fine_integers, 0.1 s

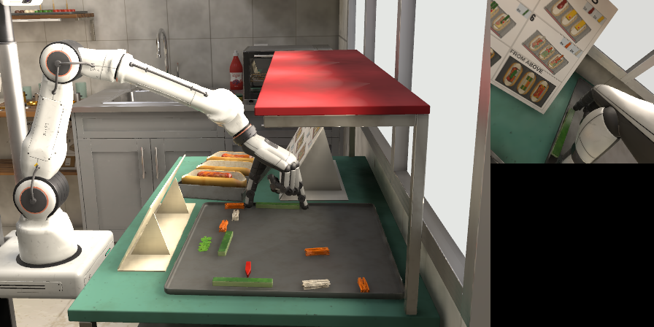R 683 53 24, 0 0 -100, 100 -5 0, 90, tips 21 -11 176, 21 139 179, 9 62 105, -14 57 94, -30 55 85. Base. Camera 720 -1406 540, -8 96 -27, 100 8 -2
68321,5312,2418,22749,21641,-61,8968,2119,-1080,17621,2122,13880,17906,900,6156,10533,-1386,5668,9357,-3045,5515,8470,0,0,0

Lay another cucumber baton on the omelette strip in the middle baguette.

68504,5973,2316,22505,21978,29,9233,2103,-1078,17621,2122,14380,17806,902,6207,10480,-1392,5662,9356,-2967,5529,8424,-2,-9,-4
